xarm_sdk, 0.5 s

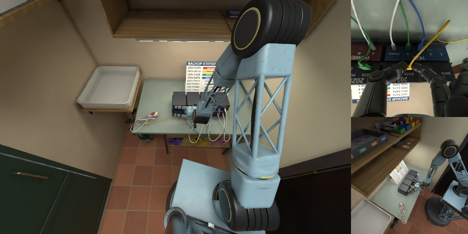R 596 269 113, 63 26 -73, -32 95 7, 10, tips 0 -17 175, 30 126 156, 0 16 177, -30 123 158. Base. Camera 7 223 899, 53 16 -83, 28 -96 0
arm.set_servo_cartesian([595.9, 269.0, 112.5, 174.9, 42.8, -165.1])
arm.set_gripper_position(53)
arm.move_thumb(0.0, -17.3, 175.0)
arm.move_index(30.3, 126.0, 155.6)
arm.move_middle(0.0, 15.6, 177.2)
arm.move_ring(-30.3, 123.3, 158.2)
base.move(0.0, 0.0, 0.0)

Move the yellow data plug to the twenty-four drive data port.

arm.set_servo_cartesian([609.9, 272.8, 112.7, 174.9, 43.0, -165.1])
arm.set_gripper_position(0)
arm.move_thumb(0.0, 13.2, 158.9)
arm.move_index(30.3, 126.2, 155.4)
arm.move_middle(0.0, -26.5, 151.1)
arm.move_ring(-30.3, 127.4, 154.0)
